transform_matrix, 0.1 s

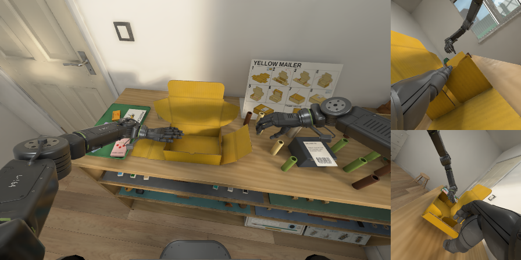R 482 -265 156, 8 35 -93, 20 91 36, 46, tips 12 10 104, 17 69 105, 3 69 105, -10 69 102, -23 71 92. L 530 121 18, -10 -54 -84, -6 84 -53, 23, tips 40 -89 63, 22 -120 81, 4 -129 85, -15 -122 82, -33 -104 69. Base. Head 0 49. Camera 129 -1 582, 66 0 -75, 0 -100 0
right matrix: -0.977 0.198 0.080 0.482 0.214 0.911 0.354 -0.265 -0.003 0.363 -0.932 0.156; gripper: 0.046; thumb: 0.012 0.010 0.104; index: 0.017 0.069 0.105; middle: 0.003 0.069 0.105; ring: -0.010 0.069 0.102; little: -0.023 0.071 0.092
left matrix: -0.993 -0.063 -0.103 0.530 0.002 0.844 -0.537 0.121 0.121 -0.533 -0.837 0.018; gripper: 0.023; thumb: 0.040 -0.089 0.063; index: 0.022 -0.120 0.081; middle: 0.004 -0.129 0.085; ring: -0.015 -0.122 0.082; little: -0.033 -0.104 0.069
base: 0.000 0.000 0.000
head: -0.002 0.850

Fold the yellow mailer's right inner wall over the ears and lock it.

right matrix: -0.977 0.195 0.088 0.481 0.214 0.883 0.418 -0.275 0.004 0.427 -0.904 0.122; thumb: 0.013 0.010 0.104; ring: -0.010 0.070 0.102
left matrix: -0.991 -0.068 -0.112 0.528 0.002 0.848 -0.531 0.120 0.131 -0.526 -0.840 0.009; gripper: 0.026; thumb: 0.044 -0.086 0.066; index: 0.023 -0.120 0.081; ring: -0.015 -0.121 0.083; little: -0.034 -0.101 0.073
head: -0.003 0.847
